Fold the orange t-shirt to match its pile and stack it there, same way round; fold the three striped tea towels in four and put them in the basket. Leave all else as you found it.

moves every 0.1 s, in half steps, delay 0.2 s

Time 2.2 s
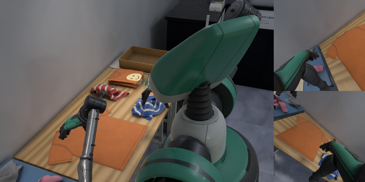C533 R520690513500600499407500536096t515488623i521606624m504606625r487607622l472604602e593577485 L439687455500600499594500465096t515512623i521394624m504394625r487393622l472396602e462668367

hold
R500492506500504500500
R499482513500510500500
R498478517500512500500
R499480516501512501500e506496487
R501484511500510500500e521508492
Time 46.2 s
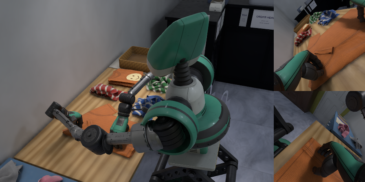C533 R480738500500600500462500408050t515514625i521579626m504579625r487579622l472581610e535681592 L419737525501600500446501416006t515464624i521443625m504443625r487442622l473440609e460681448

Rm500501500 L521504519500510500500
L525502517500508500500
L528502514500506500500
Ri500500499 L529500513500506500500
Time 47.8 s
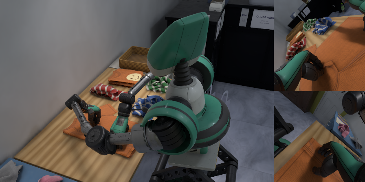C533 R480738500500600500462500408050t515514625i520579626m504579625r487579622l472581610e535681592 L442737539500600499437500422006t515464624i521443626m504442625r487442622l473440609e462686449

L523486510501496499500
R500502500m500501500 L520484507500494500500
L517484508500494500500
L513488506500496500500
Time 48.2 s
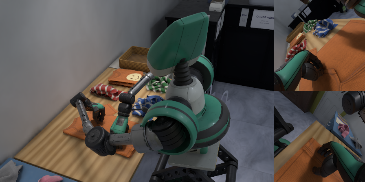C533 R480738500500600500462500408050t515514625i521579626m505579626r487579622l472581610e535681592 L446735541500600500440500420006t515464624i521443626m504442625r487442622l473440609e462686448

Rm499501500 L509492505500498500500
L504496501500498500500
Ri500500499
hold
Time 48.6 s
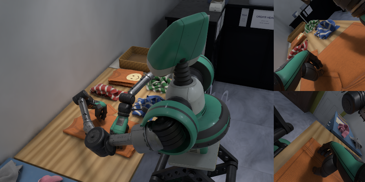C533 R480738500500600500462500408050t515514625i521579626m504579625r487579622l472581610e535681592 L448733542500600500441500419006t515464624i521443626m504442625r487442622l473440609e462686447

hold
R502486504t500504500i500497500m500497500r500496500l500498500 L497488492500496500500t500504500i500496499m500496500r500496500l500496500
R505470512t500509500i500491501m500491500r500491500l500493500 L493476483500492500500t500509500i500490499m500491500r500492499l500493500
R507454525500502500500t500506499i500498500m500498499r500495500l500495500 L490466472500488500500t500510500i500490500m500490500r500491499l500492500
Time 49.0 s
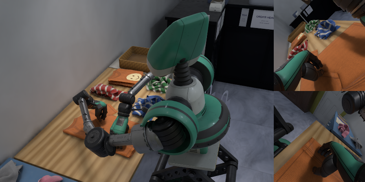C533 R480736501500600500462500408047t515516625i521578625m504578625r487578622l472580610e535681592 L448732541500600500443500418009t515465624i521442625m504441625r487441622l473438609e461686446

R513450536501504499500t501520496i499491499m500495499r500495500l501494500 L492464466500488500500r500492500l500493500
R518456551501506499500t500502500i500497500m500497500r500497500l501499500 L494468465500490500500m500497500
R520466561500506500500t500501501r500496500l500496500 L497474465500492500500
R523470567500506500500t499496502i500498501m500496501r500497500l500497500 L498476466499494499500
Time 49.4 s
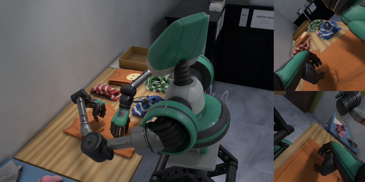C533 R483727510500600500459500409027t515528623i521570625m504572625r487571622l473574610e542675597 L446725534500600500450500413026t515474624i521433625m504432625r487432622l473430609e459685438

R523472567500506500500t500504500i500497500m500499500l500496500 L498478466499496499500
R523472567501506499500t502520494i500489497m500495498 L498478466500496500500
R523472567501506499500t500499500i500499500m500498500 L499478465500494500500
R521474567500506500500t500495501 L502480462500494500500
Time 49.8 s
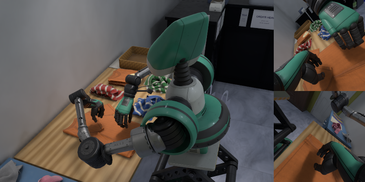C533 R487721522500600500455500411021t515531623i521566625m504569625r487569622l472571610e558669601 L446721528500600500453500412027t515474624i521433625m504432625r487431622l473430609e458685430

R516476568500508500500t499489503 L506482460499496499500e496492456
R510480570501512499500 L519486455499498499500e499494450
R501484574501514499500 L528490450e506500446
R497486575500514500500 L535492446e510502441
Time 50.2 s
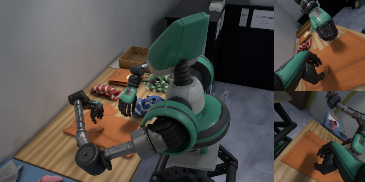C533 R490716537500600501449500414026t515527624i521567626m504568625r487569622l473570610e572663602 L448717519500600500456500410027t515474624i521433625m504432625r487431622l473430609e457684420

R497486575500514500500 L538494443
R498486574500516500500 L539494444
R496488574501516499500 L540494447
R488492567501514499500 L543496458
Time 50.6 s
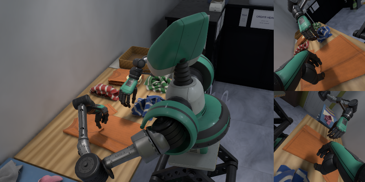C533 R489713555500600500439500421026t515526625i521568626m504568625r487569622l473570610e581658601 L457715506500600500456500410027t515474624i521433625m504432625r487431622l473430609e460684407

R479496556500512500500 L550500475
R464502543500512500500 L559504497
R452508532500512500500 L567508512500502497500
R449510527500510500500 L571510520501504499500
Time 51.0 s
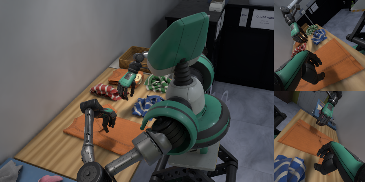C533 R485712566500600500433500426026t515526625i521568626m504568625r487569622l473570610e581658601 L467715502500600500456500410027t515474624i521433625m504432625r487431622l473430609e463685400

R449510527501510501500 L572510522
R449510527501512501500e461508505 L573510523500502500500
R449510527500512500500 L573510523500502500500
R449510524500510500500 L571510523500502500500e496512534
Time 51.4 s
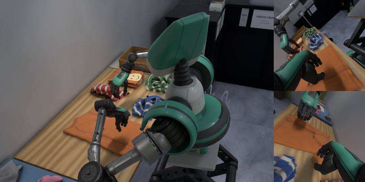C533 R474715571500600500427500432026t515526625i521568626m504568625r487569622l473570610e572662602 L482718506500600500454500411027t515474624i521433625m504432625r487431622l473430609e463688405

R452516521501510501500 L567512528500502500500e497512540
R457522518501510501500 L561518536
R464530513501508501500 L556524542
R469534510501506501500 L553526545
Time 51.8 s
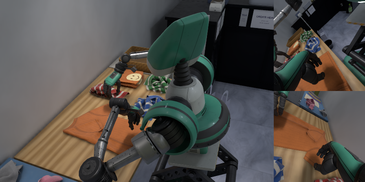C533 R462719576500600500421500438026t515526625i521568626m504568625r487569622l473570610e563664602 L498721514500600500453500412027t515474624i521433625m504432625r487431622l473430609e462691414

R472534507500506500500 L549526547
R473532506500506500500 L543526544
R476528506 L539522538
R482520502501504501500 L530516527
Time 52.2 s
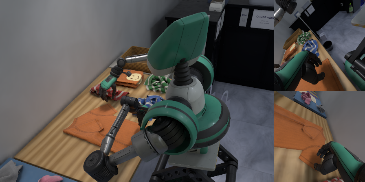C533 R457726578501600500419501441026t515526625i521568626m504568625r487569622l473570610e557667601 L507727523500600499453499412027t515474624i521433625m504432625r487431622l473430609e464696427

R489514501 L521510519
R496508502 L510504509
R499502501
L500500500
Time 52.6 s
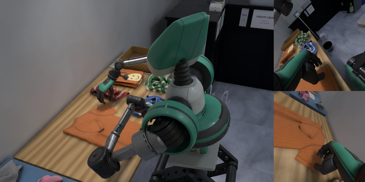C533 R454729578500600501418501443026t515526625i521568626m504568625r487569622l473570610e554669601 L512729528500600500453500412027t515474624i521433625m504432625r487431622l473430609e466698432

hold
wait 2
R501506499 L499506499
R503514500 L499514499
R504524498 L497522497
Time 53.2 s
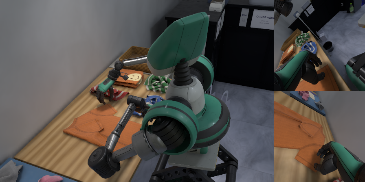C533 R454730578500600501418501443026t515526625i521568626m504568625r487569622l473570610e554669601 L512730527500600500453500412027t515474624i521433625m504432625r487431622l473430609e466699432

R504528498 L498526496
R503528500 L500528497
R501524501 L500526500
R500518500 L499520499
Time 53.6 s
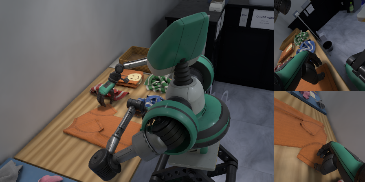C533 R454736578500600501418500443026t515526625i521568626m504568625r487569622l473570610e554671600 L511736527500600500453500412027t515474624i521433625m504432625r487431622l473430609e467700430

R501514499 L500512500
L500506500
hold
hold
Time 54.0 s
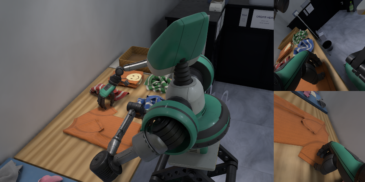C533 R454738578500600501418501443026t515526625i521568626m504568625r487569622l473570610e554672600 L511738527500600500453500412027t515474624i521433625m504432625r487431622l473430609e468701430

hold
R500502500 L501500499
L501502499
R500504500 L500506500
R501506501 L500506500
Rt500499500 L500506500
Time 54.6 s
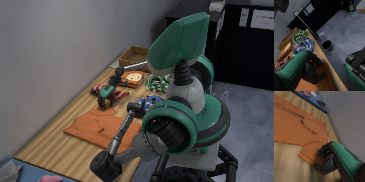C533 R454739578500600501418500443026t515526625i521568626m504568625r487569622l473570610e554672600 L511739527500600500453500412027t515474624i521433625m504432625r487431622l473430609e468702429

L500508500
Li501499500
R500506500t500499500 L500506500t500500501
Rm500501500 Li501498500
R501508501i500501500
R500508500t500504499i500498499m500499499r500495500l500495500 L499504499t500499500i500499500r500504500l500504500
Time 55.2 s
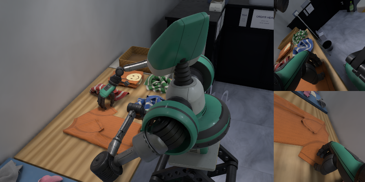C533 R454739578500600501418500443027t515526624i521567625m504568625r487569622l473570610e554672600 L511739527500600500453500412027t515474625i521432625m504432625r487431622l473430609e468702429

R499506499t501513497i500493498m500496499r500493500l500494500 L497506495t501486497i499507499m500503500r500506500l500506500
Rt502524492i500487496m500493498 L494506492t503474491i499514496m500507498
R496506499t504533486i499483494m500491497 L494504492t505465485i499519494m500510497
R496504499i499486496m500493498r500498500l500498499 L494504492i499515495m500509497r500503500l500503500
R497502497t502517492i499488496m500495499r500498500l500497499 L495502490t503482491r500503500
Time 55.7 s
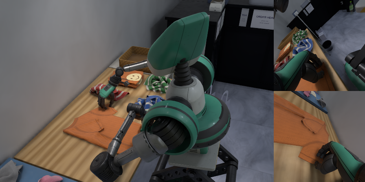C533 R454739578500600501418500443004t516542620i521559623m504562623r487562622l472565610e553672600 L511740526500600500453500412003t516458620i521441623m504437624r487437622l472435610e468702428

R497504497t503517492i500487496m501496499r500498500 L495504490i500513496m501505499r500503500l500503500
R496506496t503517492i500486495m501495499r500497500l500497500 L494504492t503482491i500514495m501505499r500503500l500503500
R496506496t503518492i500485495m501494499r500497500l500497500 L494506492t503481491i500516495m501506499r500503500l500503500
R496506496t502518491i499484495r500497500l500497500 L495506490m500507498r500503500l500503500
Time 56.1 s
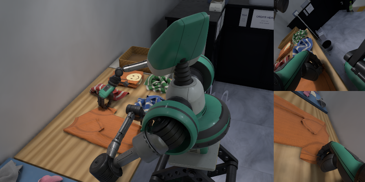C533 R453739578500600501418500443000t517547619i521559624m504558623r487559622l472561609e553673600 L510740524500600500453500412000t516454619i521441624m504441623r487440622l472439610e467701426

Rt502519490i499484494m500494498r500497500l500497500 Lt503480490i499517494r500503500
Rt502520490i498482494m500494498r500497500l500497500 L497508495t503479489i499518493m500508497r500503500l500503500
Rt502521489i498482493m500494498 L497506497
Rm500494498r500498500l500498500 Li499519493
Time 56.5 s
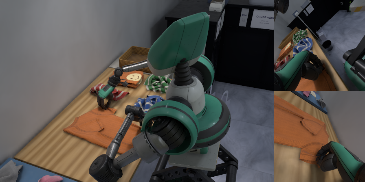C533 R453739577500600500418500443000t517547619i522558624m505556623r487556622l472558609e552673600 L509740523500600501453501412000t516454620i521441624m504442624r487443622l472442610e467701424

Rt503522488i499481492m500493497r500498500l500498500 Lt503479488m500508497r500501500
Lt503478488r500501500
R499506501 Ll500501500
Li500520493m501508497r500502500
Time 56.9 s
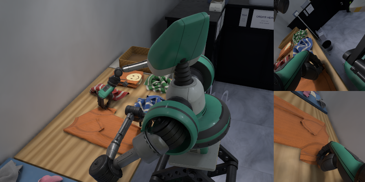C533 R453739577500600500418500443000t515546620i517558625m504555623r487553622l472555609e552673600 L509739523500600500453500412000t516454620i520441625m503443624r487445622l472444610e467701424

Rt505523488 Lt504477488
Li500520492l500501500
Lt503475487i500520492m501508497r500502500l500502500
Ri503480492r500499500 Li499521491
Rm501493497
Rl500499500 Lt502475486
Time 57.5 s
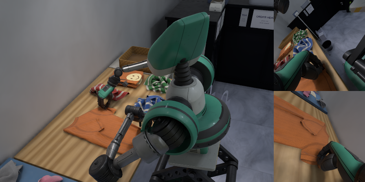C533 R452739577500600500418500443000t515547620i517559625m504555624r487553622l472555609e552673600 L509739523500600501453501412000t518454621i523442625m504445624r487447622l472446610e467701424

Lm501506497
R503508500t502523488i497480492
hold
Rm501493498r500499500
Rt502523487i496479491m501493497l501499500
Rm500492497
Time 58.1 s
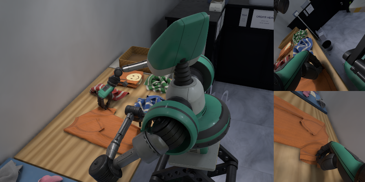C533 R452739577499600500418500443000t517548621i524558626m504554624r487552622l472554609e552673600 L509739523500600500453500412000t515454621i517441625m504446624r487448622l472446609e467701424

Rr500499500
Rl500499500
Ri496479491
Rt503524487r500499500
hold
Ri498478491
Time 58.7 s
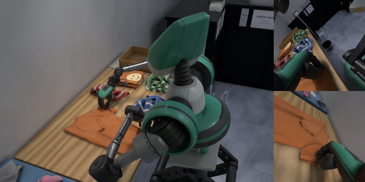C533 R452739577500600500418500443000t516548621i522558626m503553624r487550622l472552609e552673600 L509739523500600501453500412000t515454621i517441625m504446624r487448622l472446609e467701424

Rt504524486m502492496l500499500
R499502501 L499504499
R497494500r500499500 L497498497
R496484496500496500500i503476490 L497494497
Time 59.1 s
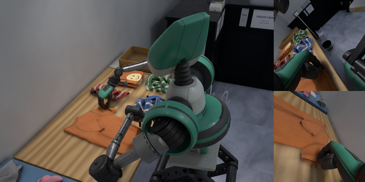C533 R453739577500600500418500443000t515548621i516559626m503554624r487550622l472552609e552673600 L509739523500600500453500412000t515454621i517441625m504446624r487448622l472446609e467701424

R495476493500494500500 L499492499
R495472490500494500500 L500490497
R494472486500492500500i499475489 L498490496
R492472485500490500500 L498490496
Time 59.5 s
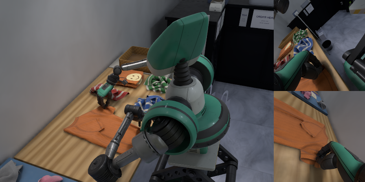C533 R452734576500600500420500440000t519548621i522560627m505551623r487549622l472551609e551672600 L509738522500600500453500412000t515454621i517441625m504446624r487448622l472446609e467700424

R491472484500490500500 L498490496
R488472481499488499500t501525486 L497492495
R487472478499486499500 L495492493
R486474477500484500500 L495492493
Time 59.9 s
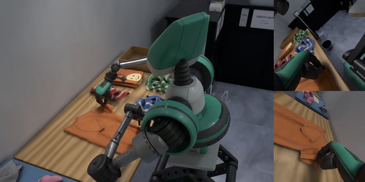C533 R450728572500600500425500434000t518548621i520560627m505551623r487549622l472551609e548671599 L508736521500600500453500412000t515454621i517441625m504446624r487448622l472446609e466700423

R484476473500484500500 L497492492
R483478471500482500500 L497492492
R483480468500480500500 L497492492
R483484468500480500500 L495494490
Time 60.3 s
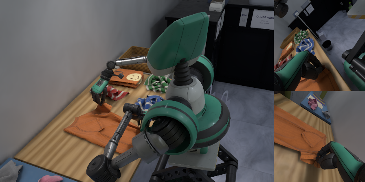C533 R446723566500600500434500425000t518548621i520560627m505551623r487549622l472551609e543671598 L507734520500600500453500412000t515454621i517441625m504446624r487448622l472446609e466699421

R481486467500480500500 L495494490
R480490466500478500500e460496485 L495494490
R480492466500478500500 L495496490
R480498466500478500500 L494498489
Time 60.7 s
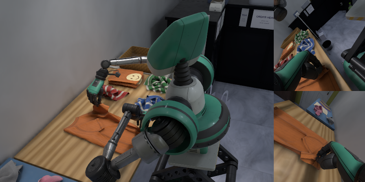C533 R442720559500600500447500415000t518548621i520560627m505551623r487549622l472551609e535671595 L506733518500600500453500412000t515454621i517441625m504446624r487448622l472446609e465698419

R480500466500478500500 L494498492
R481504467500478500500 L495498490
R483508468500480500500 L495498490
R484512470500480500500 L495500490
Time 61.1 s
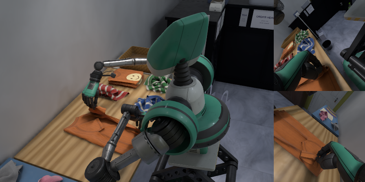C533 R438720552500600500461500408000t518549621i520560627m505551623r487549622l472551609e526672590 L505732516500600500453500412000t515454621i517441625m504446624r487448622l472446609e465697417

R486516471500482500500 L497502492
R486518474500484500500 L495502493
R486518477500484500500 L497502495
R487520478500486500500 L497502495
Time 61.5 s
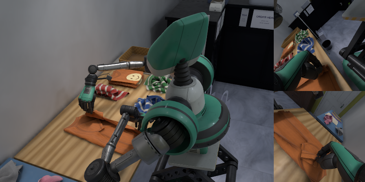C533 R435723546500600500474500403000t518549621i520560627m505551623r487549622l472551609e519673584 L504733514500600500453500412000t515454621i517441625m504446624r487448622l472446609e465697415

R490522481500488500500 L497504495
R491522484500490500500 L498506496
R491522486500492500500 L498506496
R494524489500492500500 L498506496
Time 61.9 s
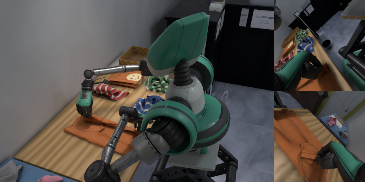C533 R432728541501600500483500401000t518549621i520560627m505551623r487549622l472551609e514675579 L503734513500600500453500412000t515454621i517441625m504446624r487448622l472446609e465697413

R495524490500494500500 L500506497
R497522492500496500500 L500508497
R497520495500496500500e495498490 L500510497
R498512496e497498495 L499508499
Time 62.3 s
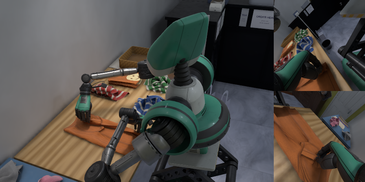C533 R431733539501600500488500401000t518549621i520560627m505551623r487549622l472551609e512677576 L503735512500600500453500412000t515454621i517441625m504446624r487448622l472446609e466697412

L500504500
hold
hold
R499500499
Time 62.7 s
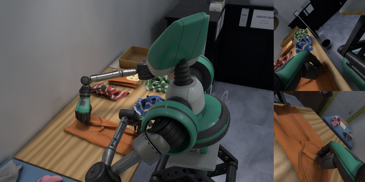C533 R431735539501600500489500401000t518549621i520560627m505551623r487549622l472551609e511677575 L503736512500600500453500412000t515454621i517441625m504446624r487448622l472446609e466698412

R498500496
R497500492 L500502500
R495500490 L500504500
R494500489
R495498490 L501502499
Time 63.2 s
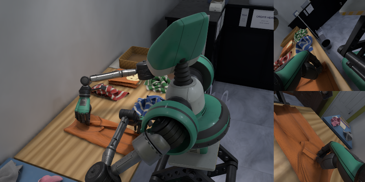C533 R430735537501600500489500401000t518549621i520560627m505551623r487549622l472551609e510677574 L503737512500600500453500412000t515454621i517441625m504446624r487448622l472446609e466698412

R497498495
R498500496
L500500500
hold
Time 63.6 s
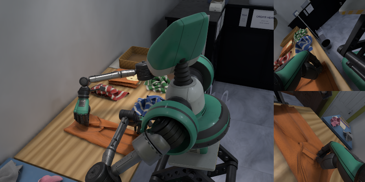C533 R429735536501600500489500401000t518549621i520560627m505551623r487549622l472551609e509677573 L503737512500600500453500412000t515454621i517441625m504446624r487448622l472446609e466698412

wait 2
R500498500t500517491i499480492m500497499r500503500l500502501
Rt498500499i500492496m499505501r500508500l499507501
Rt497484503i501502498m499512502r500512500l500512500
Rt497480503i501504498m499514502l500510500
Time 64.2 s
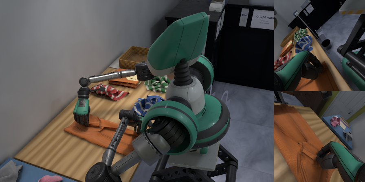C533 R429735536501600500489500401000t518548621i520560627m505551623r487552622l472554610e509677573 L503737512500600500453500412000t515454621i517441625m504446624r487448622l472446609e466698412

Rt497478504i501505500m500513502r500509500
Rt499490502i500504501m500505501l500505500
Rt500498500m500501500
Rm500498500
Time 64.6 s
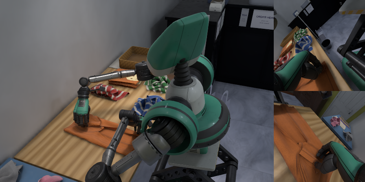C533 R429735536501600500489500401023t515527625i521565625m504566625r487563622l472564610e509677573 L503737512500600500453500412000t515454621i517441625m504446624r487448622l472446609e466698412

hold
hold
R501498499
hold
R500498500
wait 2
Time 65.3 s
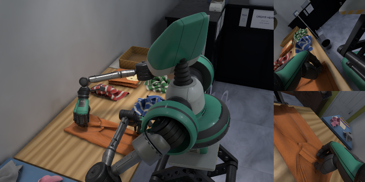C533 R429735536501600500489500401020t515529624i521565626m504564625r487565622l472566609e509677573 L503737512500600500453500412000t515454621i517441625m504446624r487448622l472446609e466698412

R503494497
R507486495t500502501i500496500m500497500r500497500l501497500
R510480495t500504501i500494500m500495500r500495500l501494500
R511478499t500504500i500494500m500494500r500495500
R508486512t500502500i500498500m500499500r500495500l500495500
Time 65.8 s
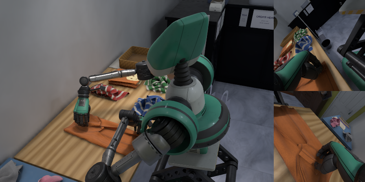C533 R431732535501600500489500401016t515530625i521562626m504562626r487562622l473564609e510677574 L503737512500600500453500412000t515454621i517441625m504446624r487448622l472446609e466698412

R503496527t500510497i500495498m500497499r500493500l500494500
R500502533t500502500i500499500m500499500r500499500l499500500
R500502533t500505498i500496499m500497499l500501500
R500502533t501509497i500494499m500496499l500503500
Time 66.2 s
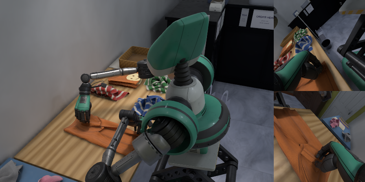C533 R431731540501600500489500401005t515537624i521557625m504558625r487556622l472558609e512676576 L503737512500600500453500412000t515454621i517441625m504446624r487448622l472446609e466698412

R500502533t500499501i500501500m500501500
R501512525m500501501
R499520516
R500522503
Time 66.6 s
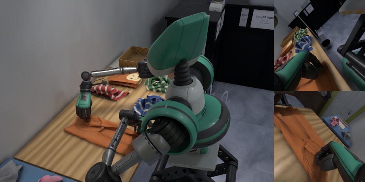C533 R431732546501600500489500401003t515538624i521556625m504557625r487558622l472560609e512676576 L503737512500600500453500412000t515454621i517441625m504446624r487448622l472446609e466698412

R500518492
R500510479e499500499
R500504470e500496500
R500498467
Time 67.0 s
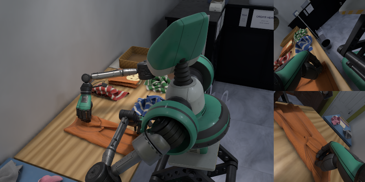C533 R431736545501600500489500401006t515536625i521558625m504557626r487558622l472560609e512678575 L503737512500600500453500412000t515454621i517441625m504446624r487448622l472446609e466698412

R501498466
R502500464
R501502466
R501500466
